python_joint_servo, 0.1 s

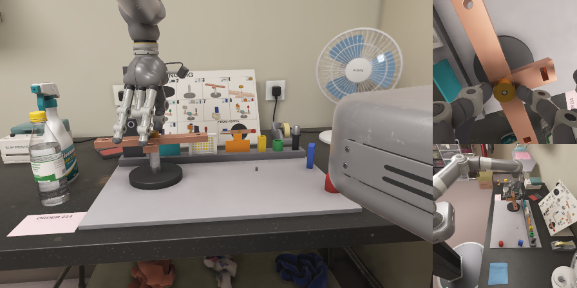R joints -56 78 -79 76 46 100 172, 684 213 153, -1 1 -100, -75 66 2, 32, tips 0 -29 176, 30 98 176, 0 26 179, -30 105 172. Torso joints 753. Camera -33 357 330, 87 -39 -30, -42 -91 -2
arm.servo_j([-0.983, 1.367, -1.386, 1.335, 0.796, 1.752, 3.001])
arm.gripper.move(0.032)
arm.move_thumb(0.000, -0.029, 0.176)
arm.move_index(0.030, 0.098, 0.176)
arm.move_middle(0.000, 0.026, 0.179)
arm.move_ring(-0.030, 0.105, 0.172)
torso.move(0.753)

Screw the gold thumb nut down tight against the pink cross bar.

arm.servo_j([-0.982, 1.366, -1.385, 1.334, 0.795, 1.752, 2.996])
arm.gripper.move(0.041)
arm.move_thumb(0.000, -0.033, 0.176)
arm.move_index(0.030, 0.115, 0.165)
arm.move_middle(0.000, 0.031, 0.179)
arm.move_ring(-0.030, 0.116, 0.164)
